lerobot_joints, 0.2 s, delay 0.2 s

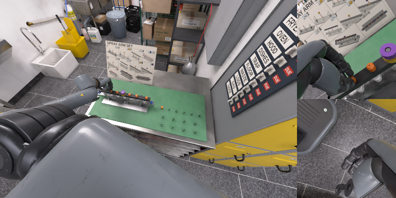R joints -38 12 -8 78 11 -55 -5, 13 -337 701, -78 0 -62, 62 1 -78, 32, tips 17 23 124, 26 71 125, 6 71 124, -15 71 121. L joints -47 60 9 122 24 -35 47, 367 496 1029, 6 0 -100, -95 -30 -6, 1, tips 17 -37 124, 24 -56 125, 6 -55 125, -13 -40 65. Torso joints 877. Base. Head 31 57. Camera 110 35 1618, 47 27 -84, 51 -86 0
{"right_j1.pos": -37.5, "right_j2.pos": 12.3, "right_j3.pos": -8.4, "right_j4.pos": 78.0, "right_j5.pos": 11.1, "right_j6.pos": -55.0, "right_j7.pos": -5.2, "right_grip.pos": 33, "right_thumb_x.pos": 17.0, "right_thumb_y.pos": 22.7, "right_thumb_z.pos": 123.9, "right_index_x.pos": 25.7, "right_index_y.pos": 70.9, "right_index_z.pos": 124.7, "right_middle_x.pos": 5.6, "right_middle_y.pos": 70.7, "right_middle_z.pos": 124.2, "right_ring_x.pos": -14.7, "right_ring_y.pos": 71.1, "right_ring_z.pos": 121.2, "left_j1.pos": -47.2, "left_j2.pos": 59.6, "left_j3.pos": 8.6, "left_j4.pos": 121.5, "left_j5.pos": 24.4, "left_j6.pos": -35.3, "left_j7.pos": 46.6, "left_grip.pos": 2, "left_thumb_x.pos": 16.9, "left_thumb_y.pos": -37.3, "left_thumb_z.pos": 123.6, "left_index_x.pos": 24.3, "left_index_y.pos": -55.6, "left_index_z.pos": 124.7, "left_middle_x.pos": 5.6, "left_middle_y.pos": -55.0, "left_middle_z.pos": 125.1, "left_ring_x.pos": -13.1, "left_ring_y.pos": -40.3, "left_ring_z.pos": 65.3, "t1.pos": 876.9, "forward.pos": 0.0, "left.pos": 0.0, "turn_left.pos": 0.0, "pan.pos": 30.5, "tilt.pos": 57.3}

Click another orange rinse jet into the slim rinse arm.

{"right_j1.pos": -37.5, "right_j2.pos": 12.2, "right_j3.pos": -8.5, "right_j4.pos": 78.2, "right_j5.pos": 10.8, "right_j6.pos": -55.4, "right_j7.pos": -4.9, "right_grip.pos": 32, "right_thumb_x.pos": 17.0, "right_thumb_y.pos": 22.7, "right_thumb_z.pos": 123.9, "right_index_x.pos": 25.7, "right_index_y.pos": 70.7, "right_index_z.pos": 123.9, "right_middle_x.pos": 5.6, "right_middle_y.pos": 70.0, "right_middle_z.pos": 124.7, "right_ring_x.pos": -15.0, "right_ring_y.pos": 71.0, "right_ring_z.pos": 121.3, "left_j1.pos": -45.0, "left_j2.pos": 58.4, "left_j3.pos": 6.1, "left_j4.pos": 119.1, "left_j5.pos": 23.2, "left_j6.pos": -34.4, "left_j7.pos": 46.2, "left_grip.pos": 0, "left_thumb_x.pos": 17.4, "left_thumb_y.pos": -43.1, "left_thumb_z.pos": 122.1, "left_index_x.pos": 24.3, "left_index_y.pos": -51.9, "left_index_z.pos": 123.9, "left_middle_x.pos": 5.6, "left_middle_y.pos": -49.9, "left_middle_z.pos": 123.3, "left_ring_x.pos": -13.1, "left_ring_y.pos": -40.3, "left_ring_z.pos": 64.1, "t1.pos": 876.6, "forward.pos": 0.0, "left.pos": 0.0, "turn_left.pos": 0.0, "pan.pos": 30.5, "tilt.pos": 57.3}
